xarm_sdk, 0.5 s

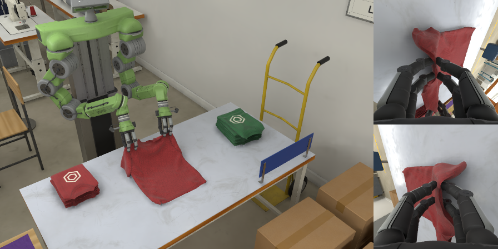R 433 -44 131, 54 -11 -83, -83 3 -55, 0, tips 20 -4 148, 18 11 148, -18 7 148, -18 -7 148. L 434 176 132, 52 -23 -82, 84 -7 54, 0, tips 19 5 147, 18 -10 146, -18 -8 147, -18 8 148. Base. Camera 1825 -693 1322, -67 48 -57, 59 81 -1
right.set_servo_cartesian([432.9, -44.2, 130.9, -146.6, -4.2, -94.7])
right.set_gripper_position(0)
right.move_thumb(19.8, -3.6, 147.7)
right.move_index(18.4, 11.3, 148.1)
right.move_middle(-18.4, 7.4, 148.0)
right.move_ring(-18.4, -7.1, 147.5)
left.set_servo_cartesian([433.8, 176.2, 131.8, 146.5, 9.2, 79.4])
left.set_gripper_position(0)
left.move_thumb(18.7, 4.7, 146.9)
left.move_index(18.4, -10.1, 145.8)
left.move_middle(-18.4, -8.1, 146.6)
left.move_ring(-18.4, 7.9, 148.3)
base.move(0.0, 0.0, 0.0)

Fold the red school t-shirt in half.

right.set_servo_cartesian([434.8, -43.6, 131.1, -146.6, -4.3, -94.7])
right.move_thumb(17.9, 30.2, 123.8)
right.move_index(18.4, -36.0, 112.2)
right.move_middle(-18.4, -38.1, 111.5)
right.move_ring(-18.4, 38.0, 111.4)
left.set_servo_cartesian([433.8, 176.6, 132.3, 146.6, 9.2, 79.4])
left.move_thumb(18.8, -27.8, 123.6)
left.move_index(18.4, 32.6, 114.7)
left.move_middle(-18.4, 35.6, 113.7)
left.move_ring(-18.4, -38.8, 110.5)
base.move(-0.1, 0.2, 0.0)
